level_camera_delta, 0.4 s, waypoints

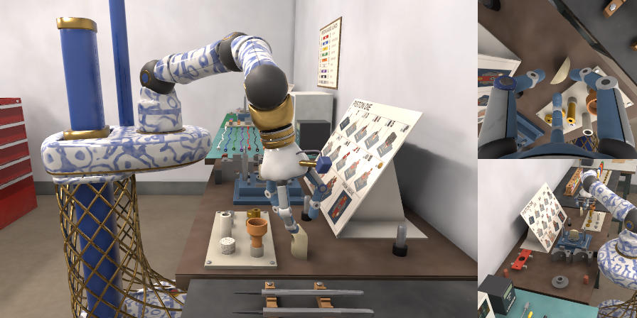R 108 261 603, 25 97 5, -95 25 -16, 46, tips 0 -31 146, 27 16 147, -27 15 146. Base. Camera 337, 0 24 97, 100 1 0

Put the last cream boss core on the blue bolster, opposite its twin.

R499530495499500499499t500500500i500500500m500500500
